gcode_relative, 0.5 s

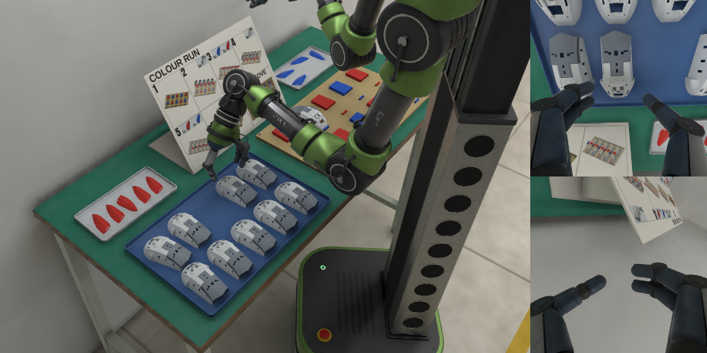R 433 -518 265, 74 42 -52, 4 75 66, 31, tips 0 -24 129, 12 24 131, -12 23 131. L 453 12 74, -3 3 -100, 69 73 0, 67, tips 0 43 146, 12 -41 146, -12 -42 146. Base. Camera 292 1016 1050, 4 -71 -70, -100 -6 0

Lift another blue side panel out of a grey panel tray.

T1 G91 G1 X-88.9 Y-62.8 Z-90.7 A-10.6 B22.2 C-9.5 S30.8
T2 G91 G1 X0.0 Y0.0 Z0.0 A0.0 B0.0 C0.0 S67.7
